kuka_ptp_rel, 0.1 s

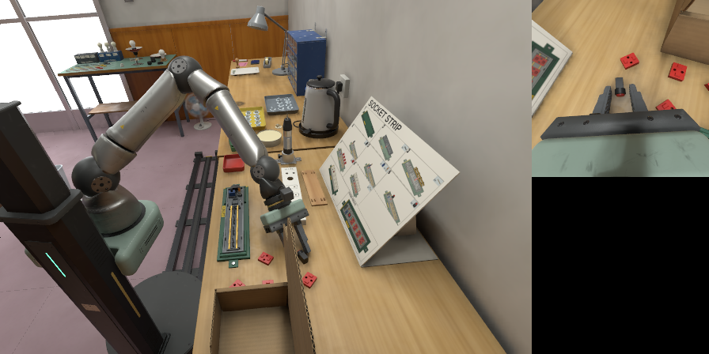R joints 42 53 -60 112 23 11 42, -58 -572 17, -56 -43 -71, -61 79 0, 32. Torso joints 367. Base. Camera -508 -584 575, 80 15 -58, 14 -99 -6

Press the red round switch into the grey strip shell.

GRIP(8.6)
